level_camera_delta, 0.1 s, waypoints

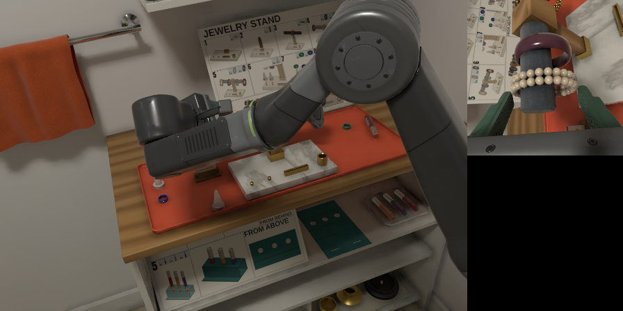R -63 428 739, 44 54 72, 23 71 -67, 77. Base. Camera 569, -6 56 83, 99 11 0

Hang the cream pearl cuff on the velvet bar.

R500500500499500500492 B501499500
